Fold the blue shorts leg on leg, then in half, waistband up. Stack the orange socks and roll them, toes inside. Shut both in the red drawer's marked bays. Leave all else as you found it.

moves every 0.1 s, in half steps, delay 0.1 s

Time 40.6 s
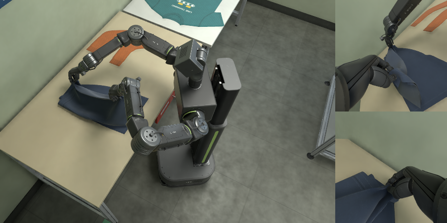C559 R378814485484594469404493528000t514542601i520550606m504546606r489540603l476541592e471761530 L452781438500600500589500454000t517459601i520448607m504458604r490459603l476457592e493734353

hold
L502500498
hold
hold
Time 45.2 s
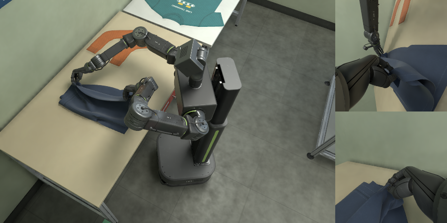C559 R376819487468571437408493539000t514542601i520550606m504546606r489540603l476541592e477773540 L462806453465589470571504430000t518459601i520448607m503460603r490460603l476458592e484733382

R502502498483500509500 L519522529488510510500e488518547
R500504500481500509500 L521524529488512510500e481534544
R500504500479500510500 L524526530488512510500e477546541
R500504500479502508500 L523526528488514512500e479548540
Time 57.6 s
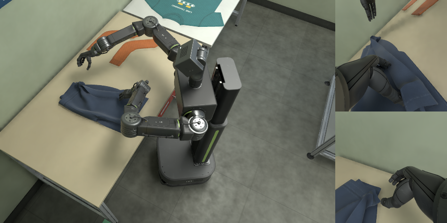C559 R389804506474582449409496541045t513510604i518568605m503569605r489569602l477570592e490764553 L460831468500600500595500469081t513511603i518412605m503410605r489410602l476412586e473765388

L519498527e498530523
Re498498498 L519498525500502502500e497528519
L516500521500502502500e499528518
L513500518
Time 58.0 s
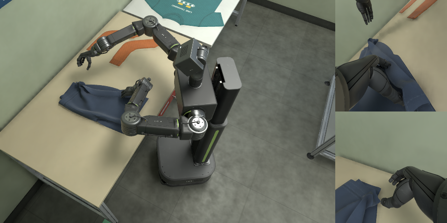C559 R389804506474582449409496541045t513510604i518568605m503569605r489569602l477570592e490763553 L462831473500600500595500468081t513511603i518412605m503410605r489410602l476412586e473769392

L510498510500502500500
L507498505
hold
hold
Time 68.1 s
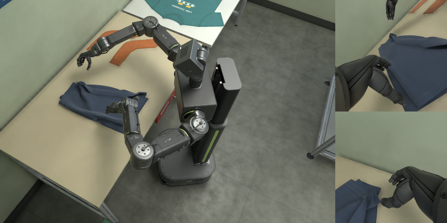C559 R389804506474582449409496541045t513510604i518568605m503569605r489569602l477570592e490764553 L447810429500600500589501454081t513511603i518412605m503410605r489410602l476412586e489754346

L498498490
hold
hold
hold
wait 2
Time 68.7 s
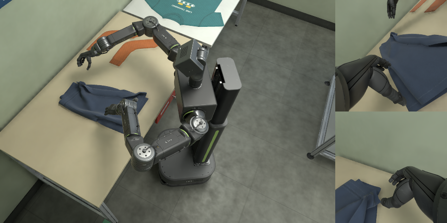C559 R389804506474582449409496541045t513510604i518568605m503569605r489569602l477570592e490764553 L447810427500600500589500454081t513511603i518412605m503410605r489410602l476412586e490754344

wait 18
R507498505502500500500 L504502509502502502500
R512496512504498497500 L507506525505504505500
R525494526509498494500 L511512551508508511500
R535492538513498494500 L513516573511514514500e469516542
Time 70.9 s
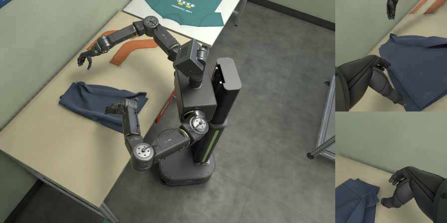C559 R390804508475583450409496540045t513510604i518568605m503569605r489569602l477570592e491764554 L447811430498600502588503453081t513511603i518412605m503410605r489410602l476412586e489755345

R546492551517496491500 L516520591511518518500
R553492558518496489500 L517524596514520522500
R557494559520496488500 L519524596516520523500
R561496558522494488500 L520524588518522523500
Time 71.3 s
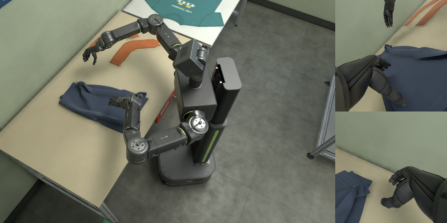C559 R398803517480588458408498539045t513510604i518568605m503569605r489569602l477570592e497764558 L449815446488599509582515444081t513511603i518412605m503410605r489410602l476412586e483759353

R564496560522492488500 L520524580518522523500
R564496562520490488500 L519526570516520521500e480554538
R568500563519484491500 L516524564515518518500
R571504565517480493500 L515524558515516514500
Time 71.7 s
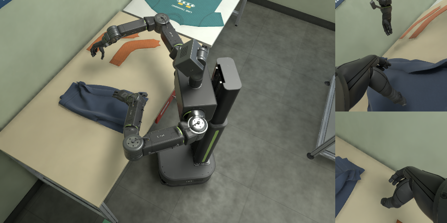C559 R409803528488594469406499534045t513510604i518568605m503569605r489569602l477570592e506765563 L452819460477595521571531437081t513511603i518412605m503410605r489410602l476412586e478768361

R574506564515476495500 L515524552512516512500
R578508561515474495500 L515524548512516512500
R578512559515476495500 L513522540512516512500
R573512554513478496500 L512520530512514510500
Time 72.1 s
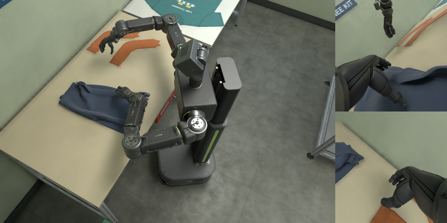C559 R422804540494597477402499521045t513510604i518568605m503569605r489569602l477570592e518770568 L454823470473591530562541433081t513511603i518412605m503410605r489410602l476412586e476777366

R556510543512484498500 L507514519510510508500
R539506527508488499500 L506510511505508505500
R523502514 L505504505503504504500
R511500504
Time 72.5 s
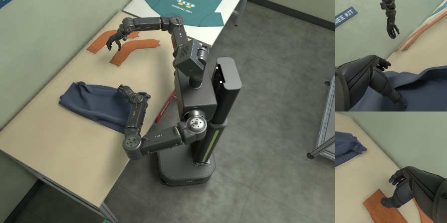C559 R431806547497598482401499511045t513510604i518568605m503569605r489569602l477570592e528774570 L455826474471589536556546431081t513511603i518412605m503410605r489410602l476412586e477784367

hold
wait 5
L500498500
L501498504
L500498510
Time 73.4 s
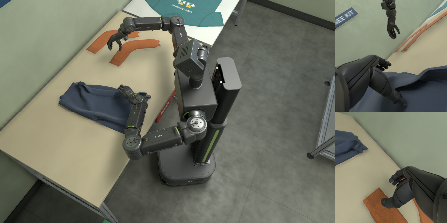C559 R432807548497598483401499511045t513510604i518568605m503569605r489569602l477570592e529774570 L455826474471588536556547431081t513511603i518412605m503410605r489410602l476412586e477784367

L499500514
L496500521
L494500525e492498526
L491500530e492496532
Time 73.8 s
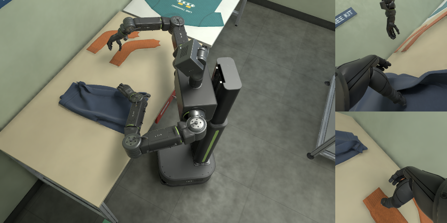C559 R432807548497598483401499511045t513510604i518568605m503569605r489569602l477570592e529774570 L454826477471588536556547431081t513511603i518412605m503410605r489410602l476412586e476785370

L491500530e492494534
L489498530
L489498528
L487498527
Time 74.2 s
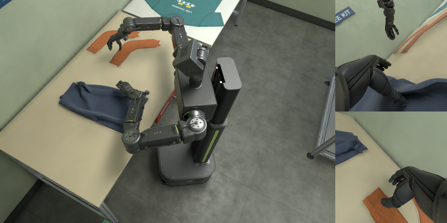C559 R432806548497598483401499511045t513510604i518568605m503569605r489569602l477570592e529775570 L452826482471588536556547431081t513511603i518412605m503410605r489410602l476412586e475784376

L485498527
L484498525
L484498525
L482498524502498500500
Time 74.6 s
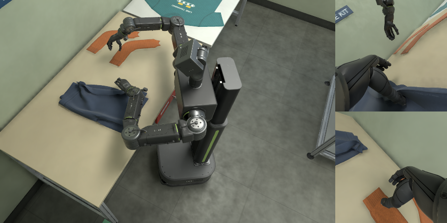C559 R432807547497598483401499511045t513510604i518568605m503569605r489569602l477570592e529774570 L449826487471588536556547431081t513511603i518412605m503410605r489410602l476412586e474784381

L482498524502496500500
L480498522502494500500
L480498524500494502500
L480498522500494502500
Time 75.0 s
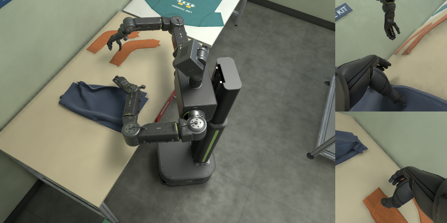C559 R432807547497598483401499511045t513510604i518568605m503569605r489569602l477570592e529775570 L446826492471588536557547432081t513511603i518412605m503410605r489410602l476412586e474784385

L480498522500494502500
L477498520500494500500e503514528
L477498520500494500500e505520526
L480498516e504520524
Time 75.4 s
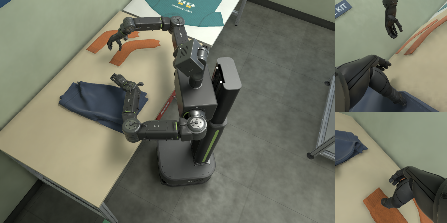C559 R432807548497598483401499511045t513510604i518568605m503569605r489569602l477570592e529774570 L442826496469588535559547434081t513511603i518412605m503410605r489410602l476412586e474785391

L484498513500496502500e505520517
L489498508e504518513
L492498503e504518511
hold
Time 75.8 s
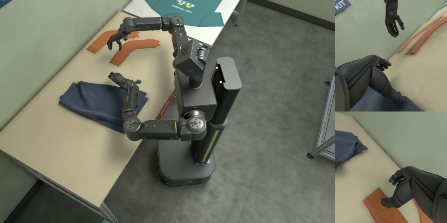C559 R432807548497598483401499511045t513510604i518568605m503569605r489569602l477570592e529775570 L438826499468588534561547436081t513511603i518412605m503410605r489410602l476412586e475788394

hold
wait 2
L502498500
hold
hold
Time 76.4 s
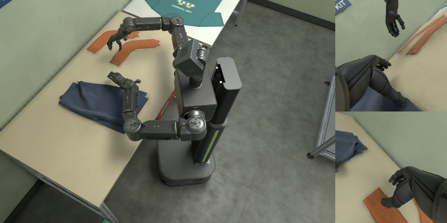C559 R432807547497598483401499511045t513510604i518568605m503569605r489569602l477570592e529775570 L438826499468588534561547436081t513511603i518412605m503410605r489410602l476412586e475790394

hold
hold
L502498498
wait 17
R495498493502502500500 L502494498
R485498484504504499500 L502486498500500498500e500502502
R470498471506506499500 L501472496497500496500e500500500
R455498455508508499500 L501462492495498495500
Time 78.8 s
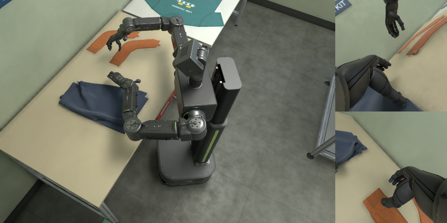C559 R431807547498599484401500512045t513510604i518568605m503569605r489569602l477570592e528774570 L437825499468588534561547436081t513511603i518412605m503410605r489410602l476412586e475790394

R443496445512512498500 L499454486493498493500
R438496440514514498500 L498452478490496492500
R443498441512512498500e420464472 L499454462490494488500
R450500446510510498500e428464470 L502460441489490486500
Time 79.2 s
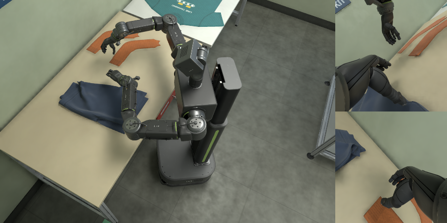C559 R422806539499599489402501518045t513510604i518568605m503569605r489569602l477570592e516769567 L437819497471591530563542435081t513511603i518412605m503410605r489410602l476412586e474785393

R457498453508508499500 L508464417489488486500
R462498458508508501500 L510468399487488486500
R467500461508506501500 L513474380487488486500e506462409
R469502463506506501500 L513478370487488486500e513462402
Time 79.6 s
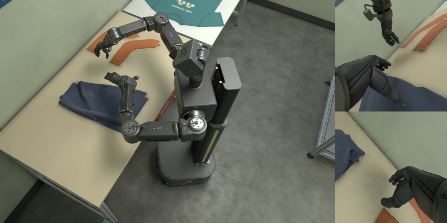C559 R413807531500600495403501523045t513510604i518568605m503569605r489569602l477570592e504764562 L438812484477595523571532437081t513511603i518412605m503410605r489410602l476412586e473779384

R469502463506506499500 L512482366487486486500e518462399
R469502463506506499500 L513486370487486484500
R471504463506506499500 L512492374487486484500
R471504463 L509496381489488486500
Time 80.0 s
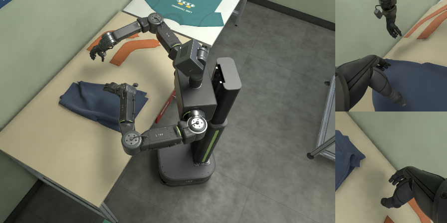C559 R407808524501600499404501527045t513510604i518568605m503569605r489569602l477570592e496761557 L440809462483598514578522441081t513511603i518412605m503410605r489410602l476412586e476772366

R471504463502506502500 L508500385489488486500
R471504461 L506502387489486486500e539476426
R471506463500506502500 L506502387489486486500e544470427
R473506464 L507502391491486485500
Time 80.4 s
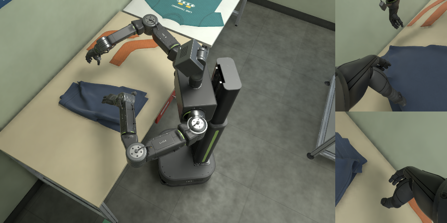C559 R401809518501600500405501530045t513510604i518568605m503569605r489569602l477570592e488759551 L441809441491599507583512446081t513511603i518412605m503410605r489410602l476412586e483770351

R478504467500504500500 L505504402492488487500
R481504473 L506506418494490489500
R486502480 L503504438495492493500
R492502487500502502500 L503502459497494494500
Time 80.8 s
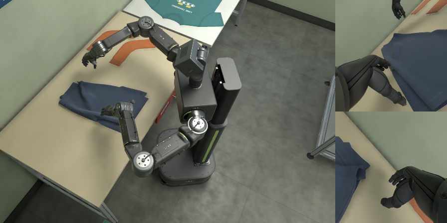C559 R397810513501600500405501532045t513510604i518568605m503569605r489569602l477570592e483759546 L442810424498600502588503452081t513511603i518412605m503410605r489410602l476412586e490767340

L502502479
hold
L502500498
hold
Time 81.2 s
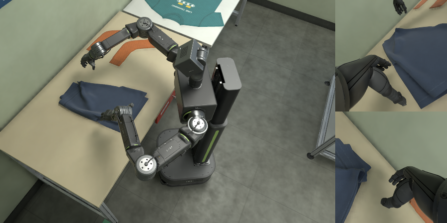C559 R395810511500600500406500533045t513510604i518568605m503569605r489569602l477570592e482759544 L442810419500600501589500454081t513511603i518412605m503410605r489410602l476412586e493767338

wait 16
R502498498 L503498504500502500500
R500498498 L504498511500504502500
R497498496500502502500 L509498525500510502500
R495498497501504504500 L513498538503516504500
R493500495501504508500 L518498556505522505500e482500522
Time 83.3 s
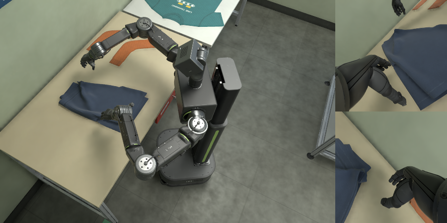C559 R395810511500600500406500533045t513510604i518568605m503569605r489569602l477570592e481759544 L442810420500600501588501453081t513511603i518412605m503410605r489410602l476412586e492767339

R491500496503506508500 L522498567505526507500
R489502494504506509500 L526498579507532507500
R487502494504506509500 L529498582507534507500
R484504493504506511500 L531500584507534507500
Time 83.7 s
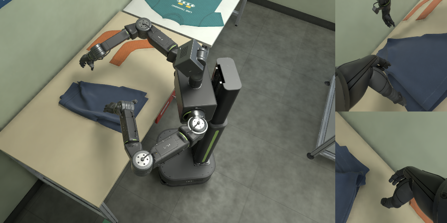C559 R393811510496600502407495537045t513510604i518568605m503569605r489569602l477570592e480759543 L445810432496600504579505439081t513511603i518412605m503410605r489410602l476412586e488768343

R486504490504508509500 L533500583508534509500
R486506490504508509500 L537498583508536509500
R486506490504508509500 L541498580507536507500e475510543
R486508490504508511500 L542500578509536506500e478504545
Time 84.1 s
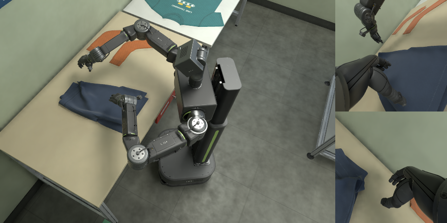C559 R390812509490599504409489540045t513510604i518568605m503569605r489569602l477570592e478759541 L451810447493599509565511424081t513511603i518412605m503410605r489410602l476412586e483770351

R488508490504508511500 L544500575509534506500e479508542
R488508488506508513500 L548502575511534506500e481514540
R487508486509510515500 L552504574513534506500
R487510486509512517500 L554510572513534504500
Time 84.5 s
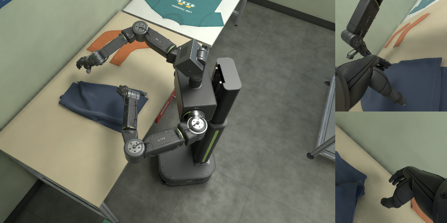C559 R387813508484598508412482544045t513510604i518568605m503569605r489569602l477570592e476760538 L458810461492599515547517413081t513511603i518412605m503410605r489410602l476412586e479771359

R489512484511514516500 L555514571513534504500
R487514484511514516500 L555518569513534504500
R487516482511514516500 L555524569515532503500
R489520484509514517500 L554528565515532503500
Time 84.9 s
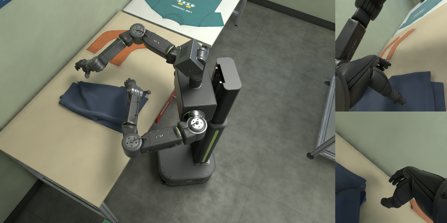C559 R384816506476596515418471550045t513510604i518568605m503569605r489569602l477570592e473762533 L467813474494597524527525407081t513511603i518412605m503410605r489410602l476412586e476775367

R489522484509512517500 L552530564515532503500
R491526485509512515500e478512459 L547534557513530504500
R491530485508510513500e477506453 L541538549511526502500
R494532489508510509500e480508457 L533540539508518501500
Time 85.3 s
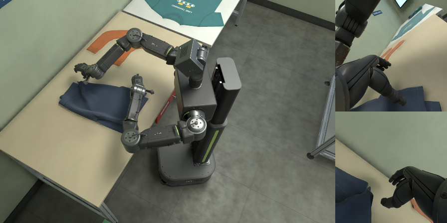C559 R381820504468592522425461554045t513510604i518568605m503569605r489569602l477570592e469765527 L476818486497595532508532406081t513511603i518412605m503410605r489410602l476412586e475781375

R496532491505508507500 L526538530506514501500
R499526494503506506500 L518530521
R501518496503504504500 L515522514504506499500
R502508498
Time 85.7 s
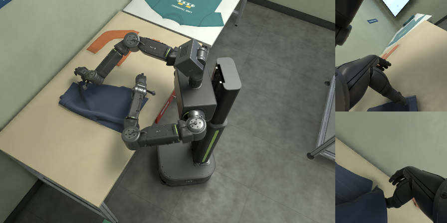C559 R380825502465590527430456556045t513510604i518568605m503569605r489569602l477570592e466766521 L481825492500593536499536407081t513511603i518412605m503410605r489410602l476412586e475786381

hold
hold
hold
hold
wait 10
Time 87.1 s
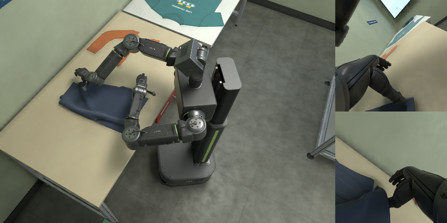C559 R380827502465589528431455557045t513510604i518568605m503569605r489569602l477570592e466767521 L482826493501593537498537407081t513511603i518412605m503410605r489410602l476412586e475787381

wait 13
R502504498 L504506497
R501510496 L504510497
R503516495 L504516497
R503516495 L504514497
L504510497
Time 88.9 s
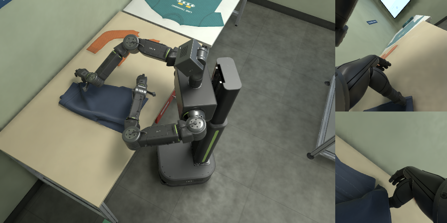C559 R380828502465589528431455557045t513510604i518568605m503569605r489569602l477570592e465768520 L482828493501593537498537407081t513511603i518412605m503410605r489410602l476412586e475789381

R502504498
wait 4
Rt500499501
L504500499
hold
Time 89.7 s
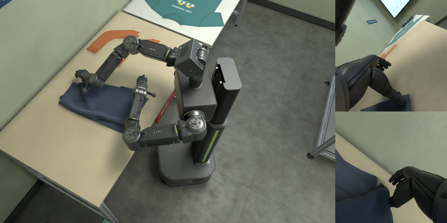C559 R380830501465589528431455557044t513511605i518568605m503569605r489569602l477570592e465769519 L482829493501593537498537407081t513511603i518412605m503410605r489410602l476412586e475790381

Rt500498500
R502500500
hold
R502498500t500497500
hold
hold
hold
Lt501499500
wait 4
Lt500499500
Lt500498500
Lt500498500
Rt500497499 Lt500498500
Lt500498501
Lt501498501
hold
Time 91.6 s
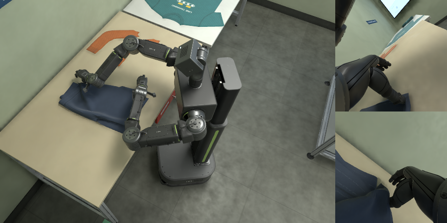C559 R380830501465589528431455557045t513510604i518568605m503569605r489569602l477570592e465769520 L482829493501593537498537407081t513508603i518412605m503410605r489410602l476412586e475790381

R504498497 Lt501499500
Rt499498501
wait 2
Lt499503500
Lt499504500
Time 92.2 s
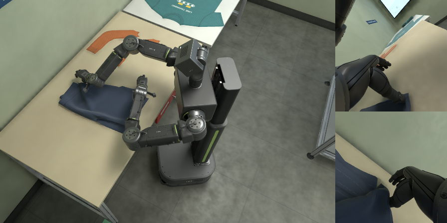C559 R380830501465589528431455557046t512510605i518568605m503569605r489569602l477570592e465769520 L482829493501593537498537407081t514507603i518412605m503410605r489410602l476412586e475790381

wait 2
Rt500498500 Lt500501500
L502500498
R502500500 L502502498
R502502500
R500502500 L504502497
R498502500 L504502497
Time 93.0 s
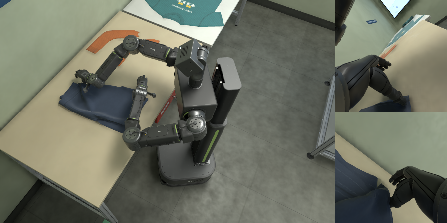C559 R380830501465589528431455557045t513510605i518568605m503569605r489569602l477570592e465769520 L482829493501593537498537407081t513510603i518412605m503410605r489410602l476412586e475790381

R492502503 L507502495
R487502506 L508502490
R484500511 L512502488t501502499
R480500512 L514502485
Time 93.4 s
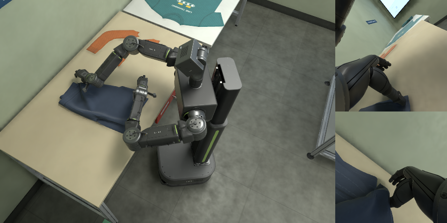C559 R379830502465589528431455557046t512510604i518568605m503569605r489569602l477570592e465769519 L483829492501593537498537407081t512510603i518412605m503410605r489410602l476412586e476790381

R480500512t500499500 L514502485
R481500509 L514502485t502503499
R483500507 L514502487
R483500507t501500500 L514502487t503502499
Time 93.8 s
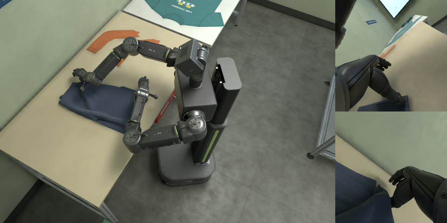C559 R375830504465590528431455557046t512510604i518568605m503569605r489569602l477570592e464770518 L485830490501593537498537407081t511510603i518412605m503410605r489410602l476412586e476791378

R483500507 L514502487
R483500507 L512502488t504501500
R483500505 L510502488t504500500
R485500505 L510502488t504499501
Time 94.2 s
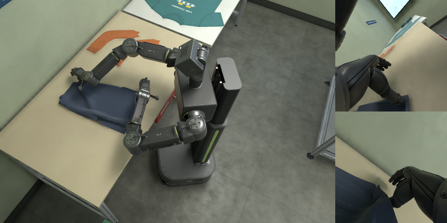C559 R372830505465590528431455557046t513510604i518568605m503569605r489569602l477570592e464772516 L486830488501593537498537407081t512510603i518412605m503410605r489410602l476412586e477792376

R489500504 L508502490t504499501
R492500503 Lt503499501
Rt500500501 L506502497t503500500
hold
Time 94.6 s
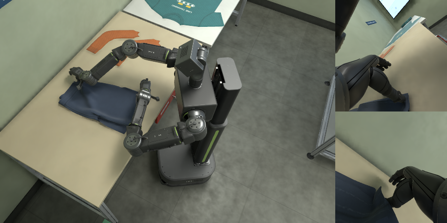C559 R370830506465589528431455557046t513510604i518568605m503569605r489569602l477570592e463773514 L487830486501593537498537407081t513507604i518412605m503410605r489410602l476412586e477793375

hold
hold
Lt503501499
hold
Rt501500499
